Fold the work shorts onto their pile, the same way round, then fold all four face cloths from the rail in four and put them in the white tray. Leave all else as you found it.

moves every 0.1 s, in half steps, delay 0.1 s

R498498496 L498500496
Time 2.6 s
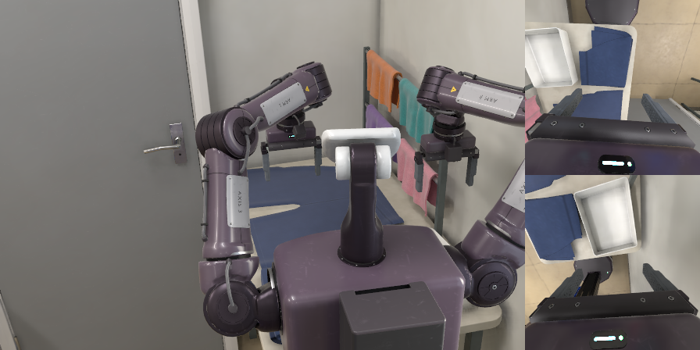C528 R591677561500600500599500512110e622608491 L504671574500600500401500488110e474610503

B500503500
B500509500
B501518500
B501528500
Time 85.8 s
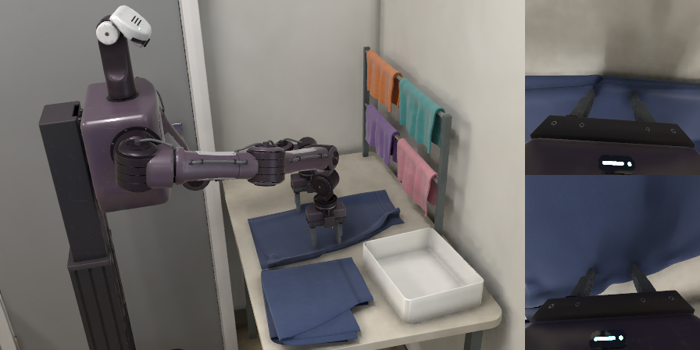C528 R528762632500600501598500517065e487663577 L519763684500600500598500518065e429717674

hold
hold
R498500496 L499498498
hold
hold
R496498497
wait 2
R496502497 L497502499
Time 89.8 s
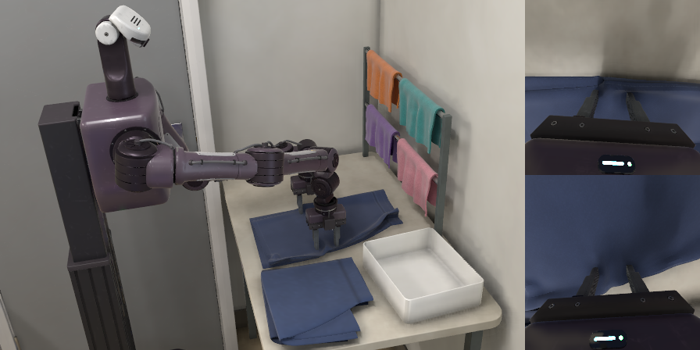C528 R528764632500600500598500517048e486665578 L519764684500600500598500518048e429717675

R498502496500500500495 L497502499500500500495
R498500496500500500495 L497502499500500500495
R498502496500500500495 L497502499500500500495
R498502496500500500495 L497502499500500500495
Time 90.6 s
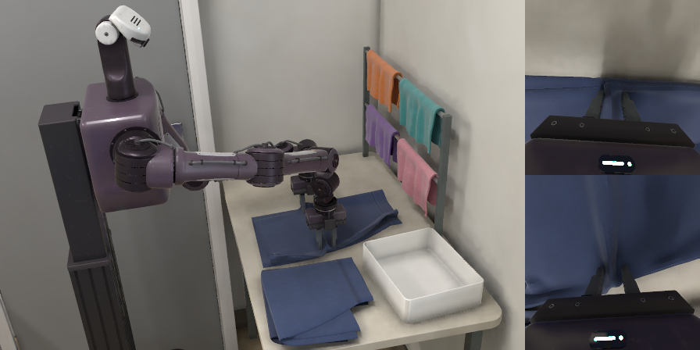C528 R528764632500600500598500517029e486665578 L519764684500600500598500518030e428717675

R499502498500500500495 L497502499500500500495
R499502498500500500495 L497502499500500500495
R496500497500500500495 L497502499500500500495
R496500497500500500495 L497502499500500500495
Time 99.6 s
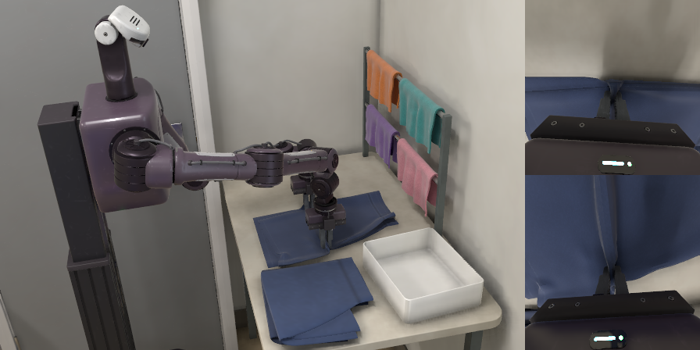C528 R528764632500600501598500518007e487665578 L519764684501600500598499517007e429717675

R498478496500500496500 L496476497
R495474498501500497500 L496474497501500497500
R495474496501500497500 L497474499501500497500
R496474497500500496500 L497474499500500496500
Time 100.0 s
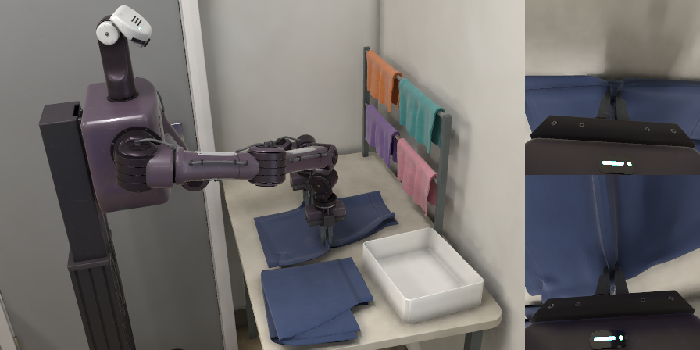C528 R528760632502600501598498518007e488662574 L519759683503600501598497518007e428717674

R497472499500500496500 L499472498500500496500
R497470499501500497500 L497472499503500496500
R499468498503500496500 L497470499503500496500
R498466496502500495500 L497468499501500493500
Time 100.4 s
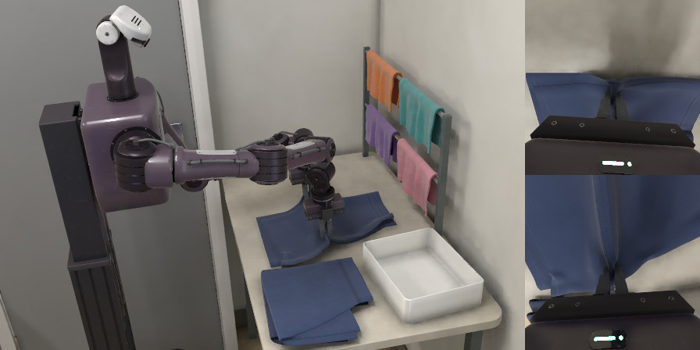C528 R528754632505600501598495518007e489658571 L519753684506600502598494518007e427718674

R496466497501500493500 L499466498500500491500
R497464499502500490500e503474489 L497464499502500490500
R497464499501500488500e501476486 L497464499503500489500
R497462499502500487500e503480485 L498464501502500487500
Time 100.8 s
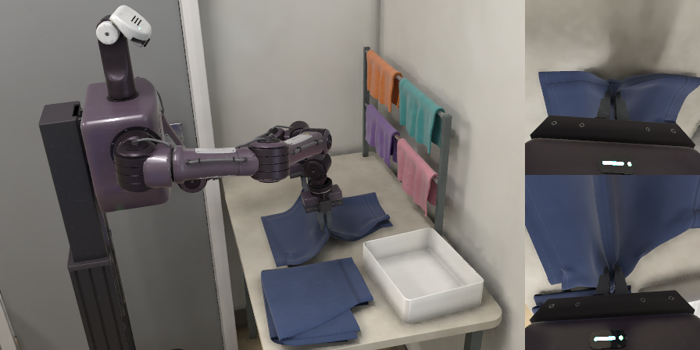C528 R528746632512599502598488517007e490653567 L519745683513599502598487518007e425718674

R496462497503500489500e504484482 L498464501502500487500
R499460498502500487500 L499460498502500487500
R498464496501500488500 L497462499502500487500
R499458498502500487500 L498460501502500487500
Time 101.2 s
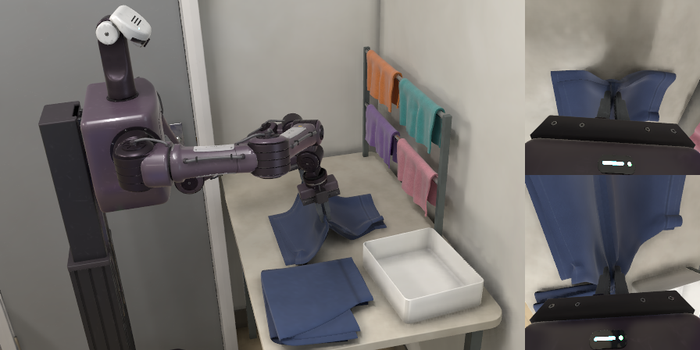C528 R528738632521598504596479517007e490649562 L519738683522598504596478517007e423719674

R497458499501500486500 L497460499502500487500
R497458499501500486500 L497460499502500487500
R497460499502500487500 L497458499501500486500
R497460499502500487500 L499458498503500485500
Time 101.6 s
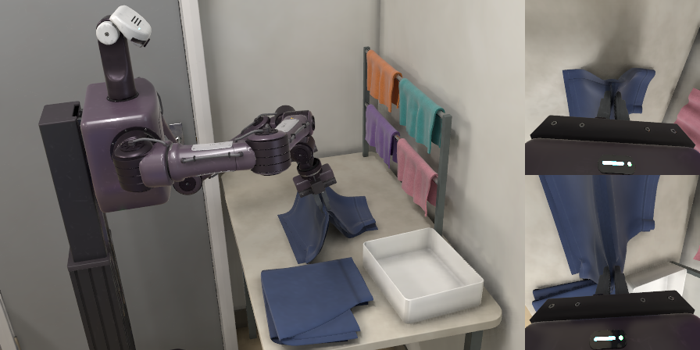C528 R528729632531595505594469517007e490645558 L519729684531595506593469517007e422720674

R499458498501500486500e496468493 L499460498504500486500
R499458498502500487500e494454497 L498460501502500487500
R497458499502500487500 L498458501502500487500
R497460499502500487500 L497460499502500487500
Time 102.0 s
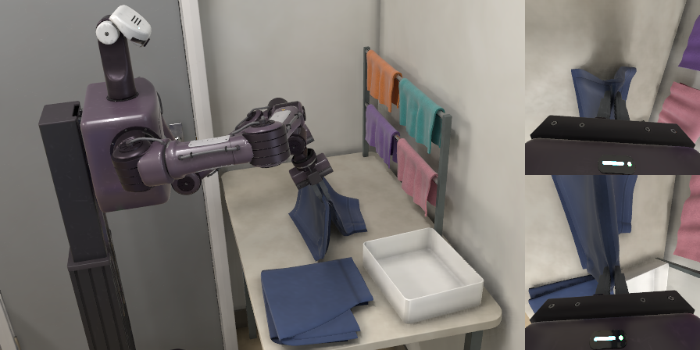C528 R528721632540591507590460516007e488637557 L519720684540591507590459516007e421720674

R497460499501500488500 L499460498502500487500
R497462499501500488500e493470499 L499462498501500488500
R497462499502500490500e491460500 L497462499502500490500e507496510
R496462497502500490500e492470497 L497462499503500489500
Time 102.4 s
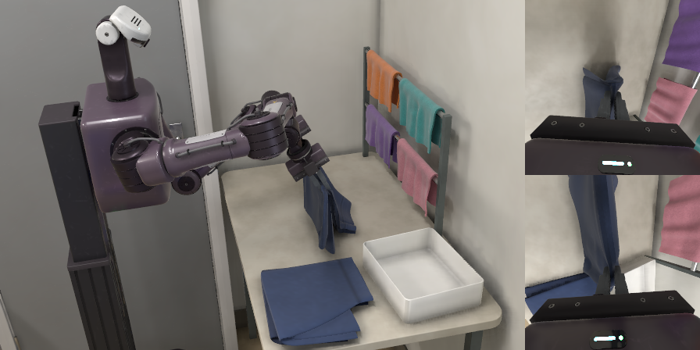C528 R528712632548588508586452515007e487630556 L519712683548587508586451516007e422720675

R497462499502500490500e494478497 L498462501503500489500
R499464498502500490500e494482497 L498464501502500490500
R499464498501500488500e490474498 L497464499502500490500
R497466499502500490500e488466502 L497466499502500490500
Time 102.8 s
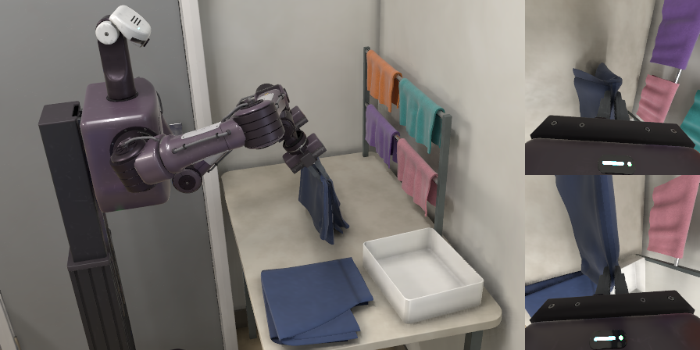C528 R528704632554584510582445515007e485625555 L519704684554584510582445515006e423720676

R497468499502500490500e489472501 L497468499502500490500
R496470497502500490500e493482499 L497470499502500490500
R496470497503500492500 L497472499502500490500
R499472498501500493500 L499472498503500492500
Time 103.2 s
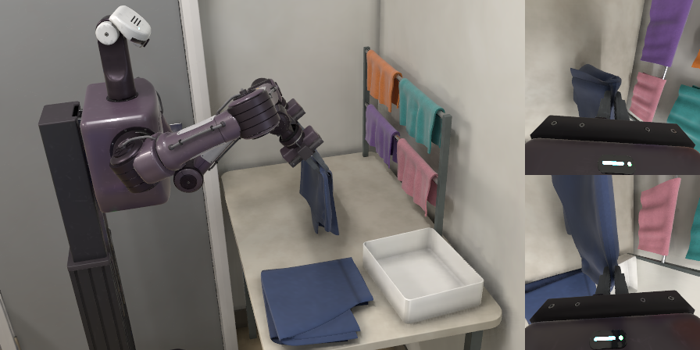C528 R528698632560580511578439514007e483620554 L519698684560580510578439514006e423719677

R499474498501500493500 L499474498503500492500
R497476499501500493500e493486504 L498476501501500493500
R497476499501500493500e490480503 L498476501501500493500
R497478499501500493500e490480503 L497478499501500493500
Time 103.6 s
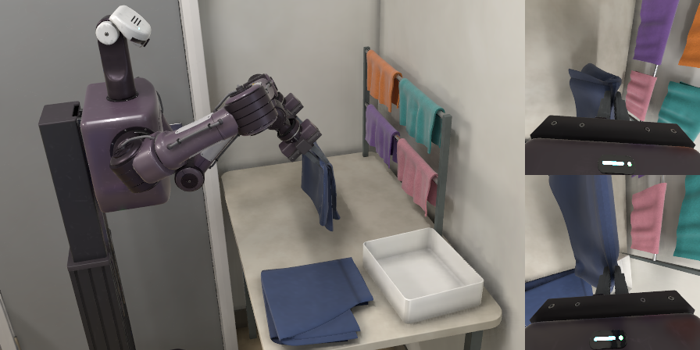C528 R528692632564576512575435514007e481616554 L519693684564576511575435513006e424719677

R497482499502500495500e491482505 L497482499502500495500
R497488499e495490503 L497488499
hold
hold
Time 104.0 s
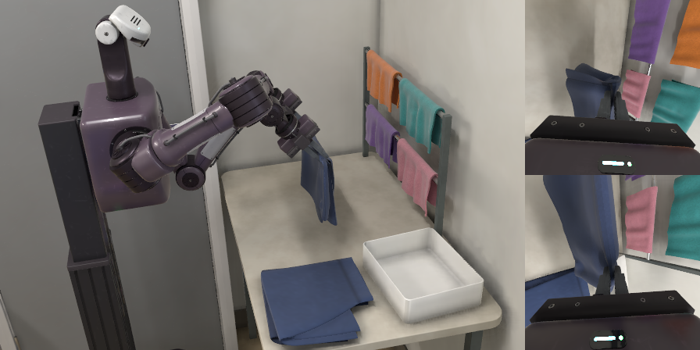C528 R528690632566575512573433513007e480613554 L519690684566575512573433513006e425718678

hold
hold
hold
hold
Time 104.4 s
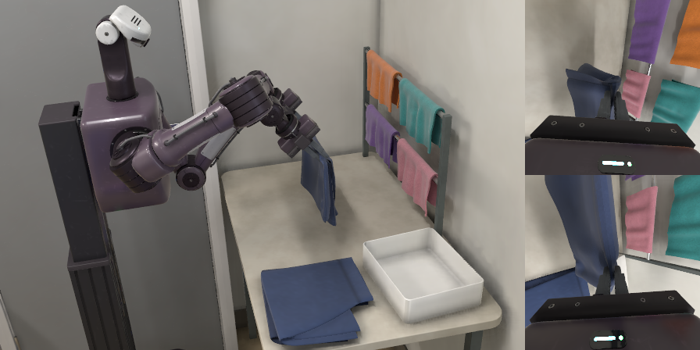C528 R528690632566575512573433513007e480613554 L519690684566575512573433513006e425718678

hold
hold
hold
hold
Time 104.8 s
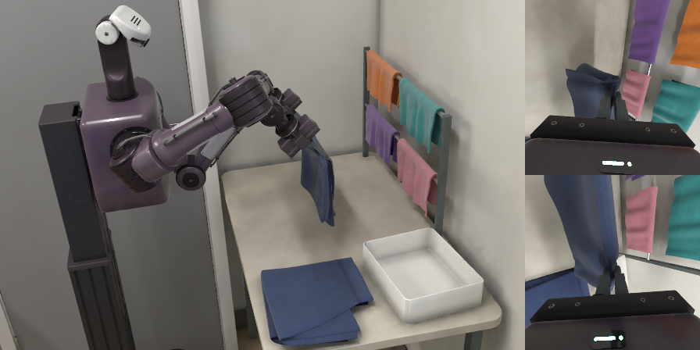C528 R528690632566575512573433513007e480613554 L519690683566575512573433513006e425718678

B499496500
B496487499
B493477499
B490467499
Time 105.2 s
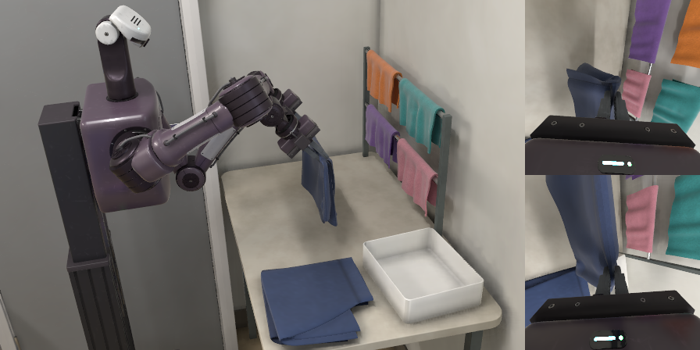C528 R528690629565575512573434513007e479613548 L519690681566575511574434513006e425718672

B488458498
B486450498
B484445498
B482441497
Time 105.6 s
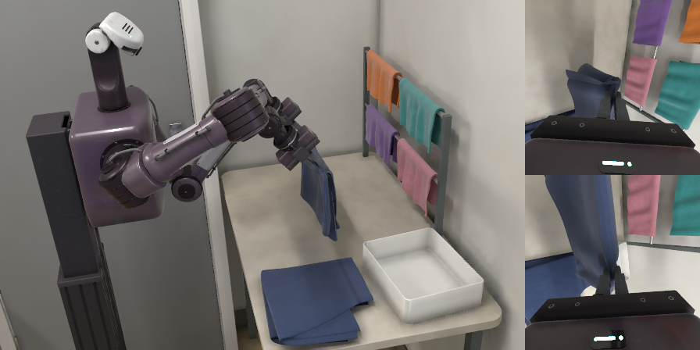C528 R526690607566575512573433513007e477613526 L517690658566575511574433513006e423718650

B482439497
B482439497
B482440497
B483442498
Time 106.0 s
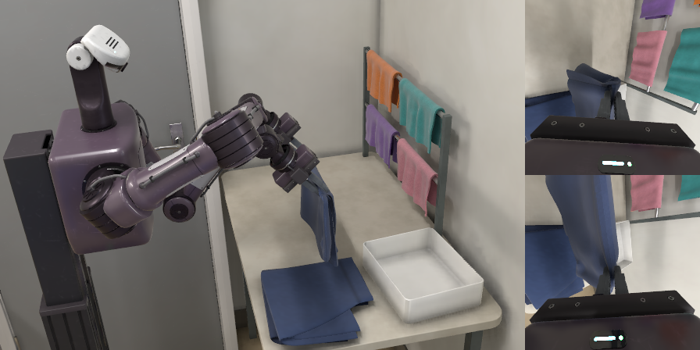C528 R524690577566575511574433512007e473613497 L515690629566575511574433512006e421718621

B485447498
B486454498
B488462498
B491471499
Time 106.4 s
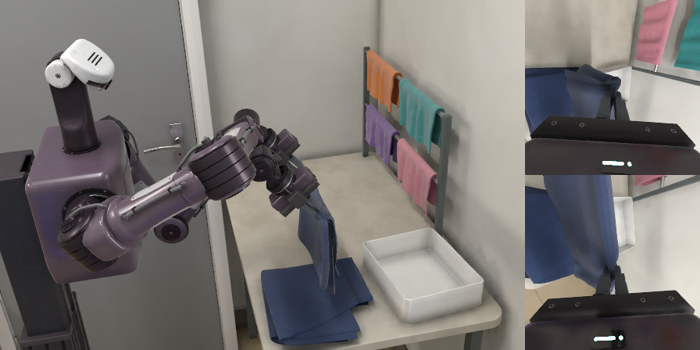C528 R521690552566575511574433511007e471613475 L513690604566575510574433511006e419718599

B495480499
B498490500
hold
hold
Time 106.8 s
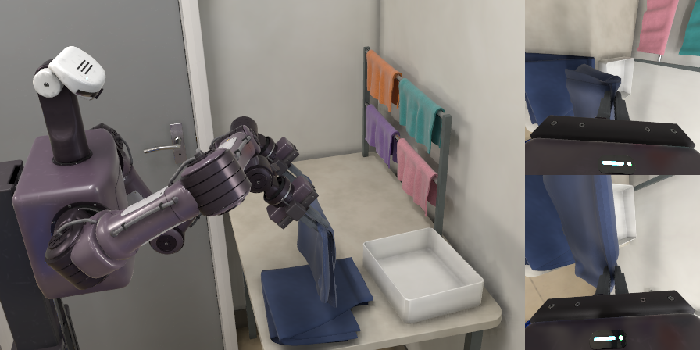C528 R521690545566575511574433511007e470613469 L513690596566575510574433511006e418718593

hold
hold
hold
hold
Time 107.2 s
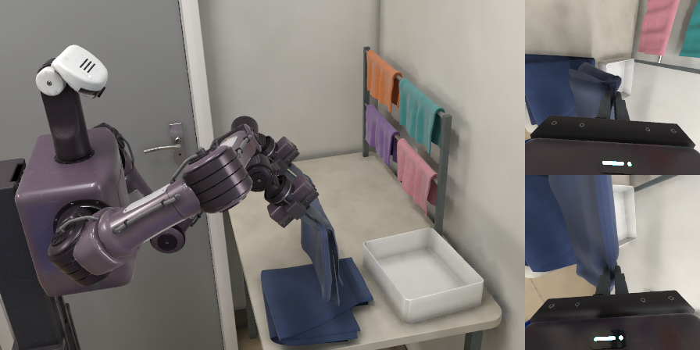C528 R521690546566575511574433512007e470613469 L513690598566575510574433511006e418718594

hold
hold
hold
L497498499
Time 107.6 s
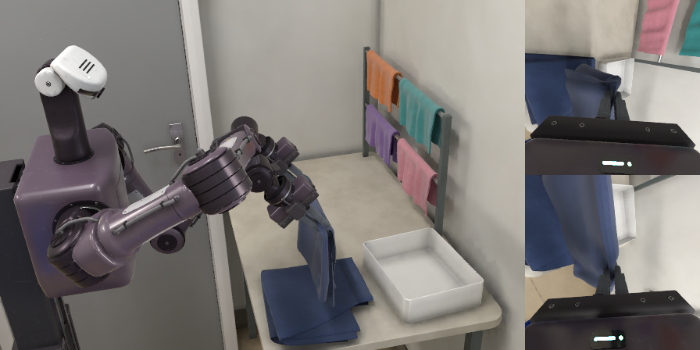C528 R521690545566575511574433511007e470613469 L513690597566575510574433511006e418718594

hold
hold
hold
hold
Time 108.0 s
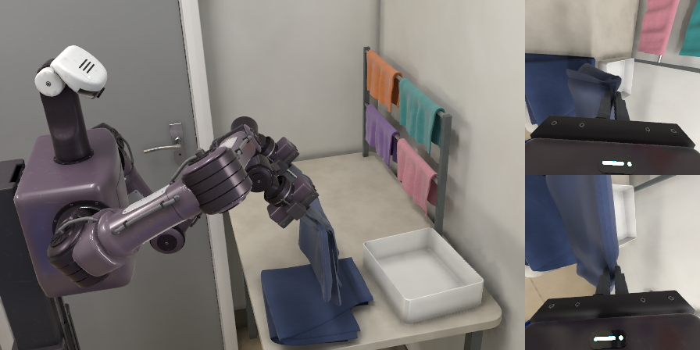C528 R521690545566575511574433511007e470613469 L513690597566575510574433511006e418718594

hold
hold
hold
hold
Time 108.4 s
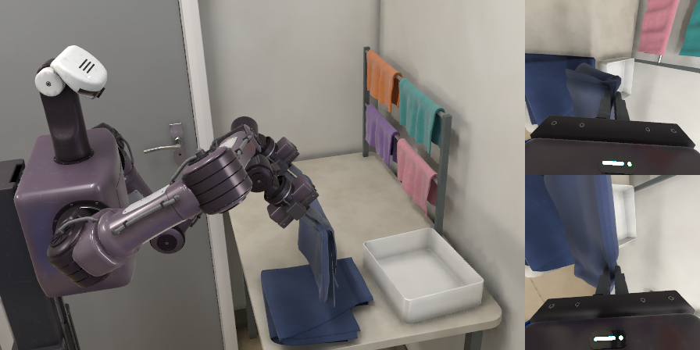C528 R521690545566575511574433511007e470613469 L513690597566575510574433511006e418718594

hold
hold
hold
hold
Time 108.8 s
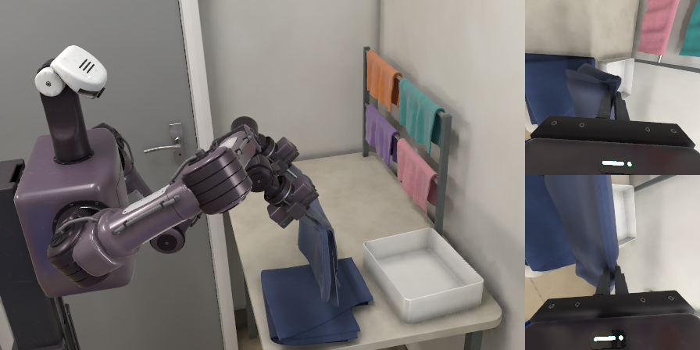C528 R521690545566575511574433511007e470613469 L513690597566575510574433511006e418718594

hold
hold
hold
hold
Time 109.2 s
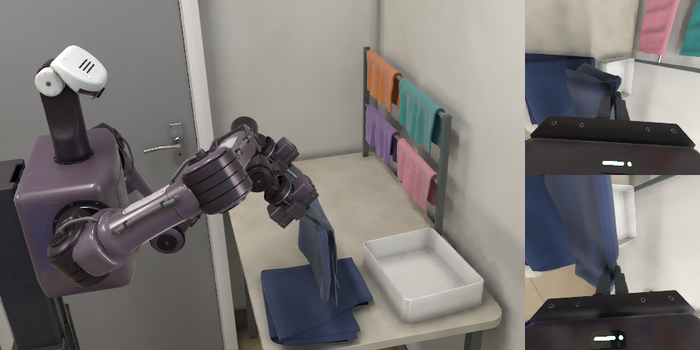C528 R521690545566575511574433511007e470613469 L513690597566575510574433511006e418718594

hold
hold
hold
hold
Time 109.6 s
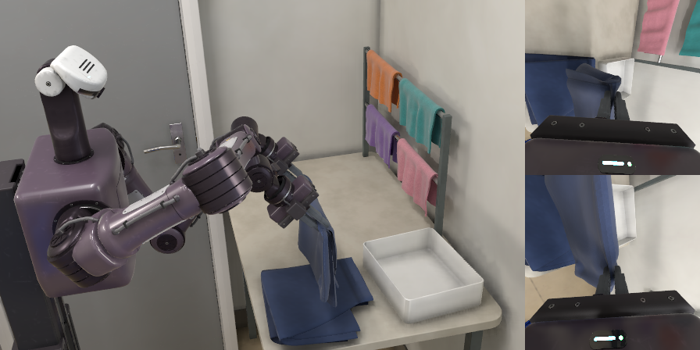C528 R521690545566575511574433511007e470613469 L513690597566575510574433511006e418718594

hold
hold
hold
hold
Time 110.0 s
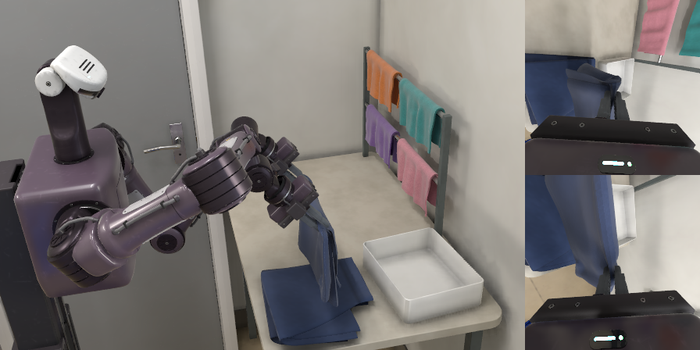C528 R521690545566575511574433511007e470613469 L513690597566575510574433511006e418718594

hold
hold
hold
R504498500 L503498501
